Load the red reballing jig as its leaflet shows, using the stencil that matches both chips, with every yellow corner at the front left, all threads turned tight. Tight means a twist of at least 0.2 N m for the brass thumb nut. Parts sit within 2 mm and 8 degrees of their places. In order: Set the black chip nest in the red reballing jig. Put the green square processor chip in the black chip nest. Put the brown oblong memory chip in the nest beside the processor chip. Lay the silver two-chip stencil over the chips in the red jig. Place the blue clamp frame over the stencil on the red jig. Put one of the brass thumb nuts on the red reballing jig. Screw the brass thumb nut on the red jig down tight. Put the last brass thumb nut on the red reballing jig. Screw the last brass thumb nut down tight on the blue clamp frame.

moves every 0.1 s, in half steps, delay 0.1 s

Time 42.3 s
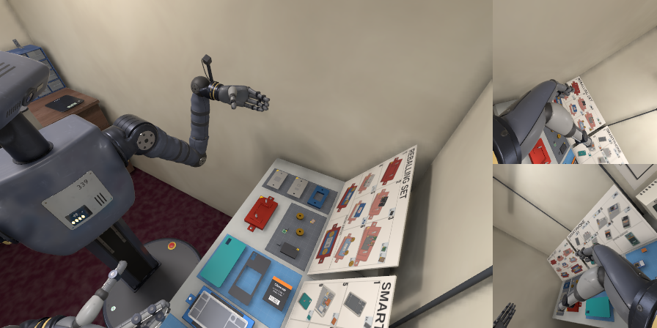C545 R448617288559500581580509441096t515488623i521606624m504606625r487607622l472604602e340666244 L502599417542502409410487458096t515512623i521394624m504394625r487393622l472396602e439673438

hold
R500496500 L500496500
R500488500e500488500 L500488500e500488500
R500476500e499476502 L500476500e498476499
R499466502e497464500 L500466500e498466499
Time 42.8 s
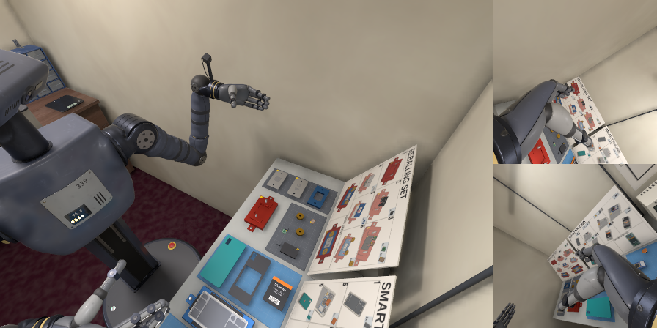C545 R448615288559500581580509441096t515488623i521606624m504606625r487607622l472604602e340665244 L502597417542502409410487458096t515512623i521394624m504394625r487393622l472396602e439672439

R499458502e501460498 L498458499e502458501
R500448500e508456496 L500448500e507452507
R501450498e508456496 L500450500e505452506
R500456500e501458498 L500456500e502458501
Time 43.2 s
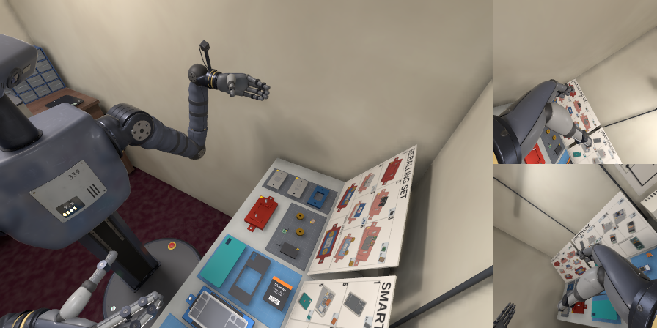C545 R448605288559500581580509441096t515488623i521606624m504606625r487607622l472604602e341657243 L502587417542502409410487458096t515512623i521394624m504394625r487393622l472396602e440663439

R498460499e499460502 L499460502e498460499
R498460499e499460502 L499458502e500460500
R500462500e497460500 L500462500e498462499
R500462500e500460500 L500462500e498462499
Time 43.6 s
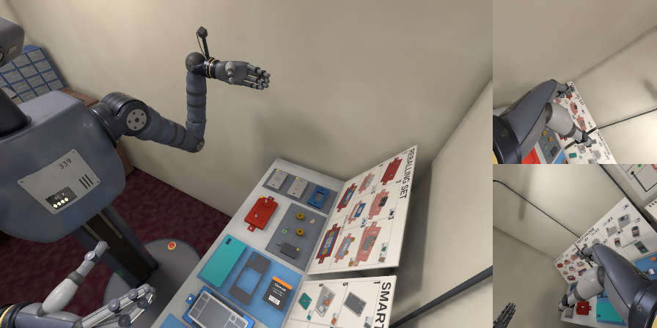C545 R448595288559500581580509441096t515488623i521606624m504606625r487607622l472604602e341647243 L502578417542502409410487458096t515512623i521394624m504394625r487393622l472396602e440654440

R500462500e499462502 L500462500e498462499
R500460500e499460502 L500460500e498460499
R500458500e500458500 L500458500e500458500
R500458500e500458500 L500458500e500460500
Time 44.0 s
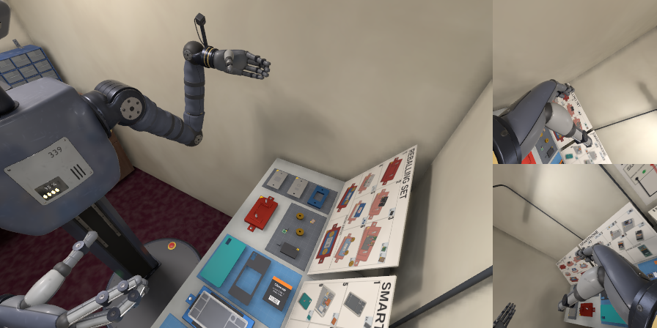C545 R448587288559500581580509441096t515488623i521606624m504606625r487607622l472604602e341638243 L502569417542502409410487458096t515512623i521394624m504394625r487393622l472396602e440645440

R500458500e500458500 L500458500e501460498
R500458500e500458500 L500458500e500458500
R500460500e500458500 L498460499e498460499
R500460500e497460500 L498460499e498460499
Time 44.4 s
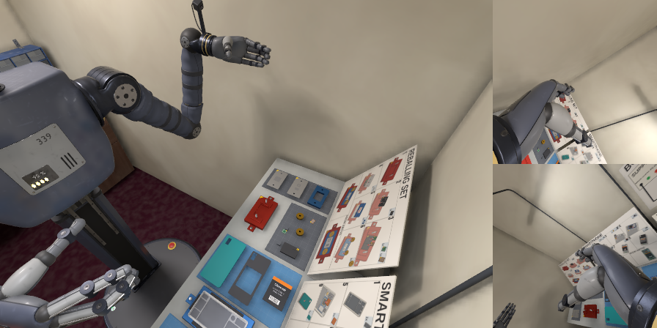C545 R448577288559500581580509441096t515488623i521606624m504606625r487607622l472604602e341629243 L502560417542502409410487458096t515512623i521394624m504394625r487393622l472396602e440635440

R498466499e495460504 L500464500e496464495
R500474500e489466505 L500474500e493472490
R500486500e495480504 L500488500e495486494
L500496500
